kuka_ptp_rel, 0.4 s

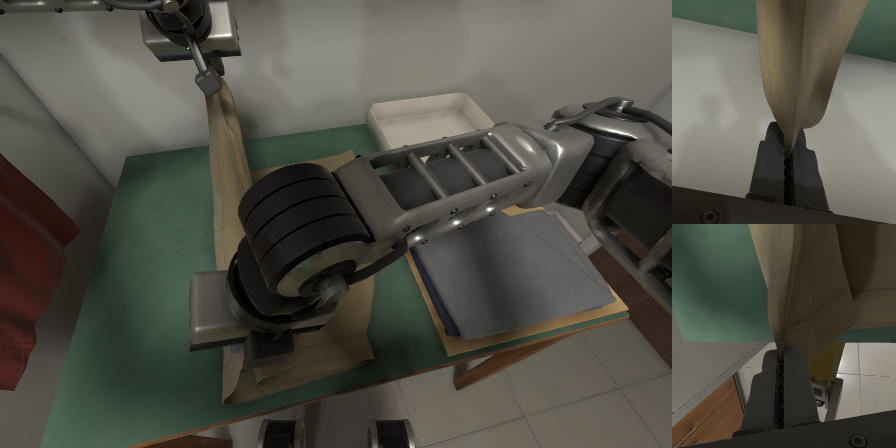R joints 75 7 -87 128 -111 79 -77, 212 100 942, -3 39 -92, 27 -88 -38, 3. L joints 110 36 -112 91 -113 63 73, 619 200 1040, 64 11 -76, -17 99 0, 3. Torso joints 409. Base. Head 0 53. Camera 115 0 1274, 61 0 -79, 0 -100 0

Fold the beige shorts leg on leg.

R: PTP_REL {A1 1.94, A2 -5.02, A3 0.99, A4 -3.17, A5 2.04, A6 2.23, A7 0.99}
R: GRIP(0.0)
L: PTP_REL {A1 2.93, A2 2.87, A3 -0.81, A4 0.91, A5 2.64, A6 1.24, A7 -1.89}
L: GRIP(1.8)
